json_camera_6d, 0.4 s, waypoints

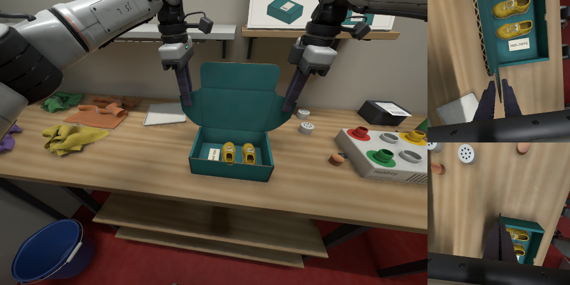R 223 -110 456, -6 70 71, -13 70 -70, 2. L -82 -138 489, 7 71 70, -14 70 -69, 16. Base. Head 8 42. Camera 1210, 0 -74 -67
{"right": {"position": [0.223, -0.110, 0.456], "rotation": [0.990, 0.132, -0.048, -0.128, 0.704, -0.699], "gripper": 0.002}, "left": {"position": [-0.082, -0.138, 0.489], "rotation": [0.987, 0.048, -0.153, -0.142, 0.705, -0.695], "gripper": 0.016}, "base": [0.000, 0.000, 0.000], "head": [0.140, 0.732]}

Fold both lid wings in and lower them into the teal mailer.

{"right": {"position": [0.223, -0.109, 0.455], "rotation": [0.988, 0.144, -0.061, -0.145, 0.703, -0.697], "gripper": 0.000}, "left": {"position": [-0.082, -0.137, 0.488], "rotation": [0.989, 0.036, -0.140, -0.125, 0.706, -0.697], "gripper": 0.000}, "base": [0.000, 0.000, 0.000], "head": [0.140, 0.732]}
